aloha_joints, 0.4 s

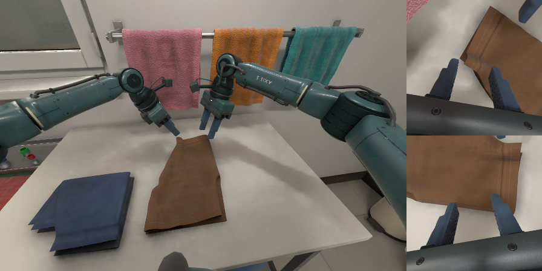R joints 91 26 -81 68 -75 90 -66, 549 -94 880, -10 32 -94, 94 34 1, 47. L joints 91 22 -86 70 101 -68 -24, 592 19 873, 16 -46 -87, -94 -33 0, 44. Torso joints 249. Base. Camera 115 -14 1192, 79 -12 -60, -15 -99 0
[1.590, 0.380, -1.503, 1.225, 1.761, -1.179, -0.420, 0.40, 1.586, 0.446, -1.420, 1.191, -1.310, 1.577, -1.150, 0.42, 0.249, 0.000, 0.000, 0.000]

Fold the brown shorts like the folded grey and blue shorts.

[1.550, 0.228, -1.475, 0.971, 1.831, -1.277, -0.770, 0.40, 1.524, 0.446, -1.392, 1.048, -1.299, 1.464, -1.082, 0.42, 0.246, 0.000, 0.000, 0.000]
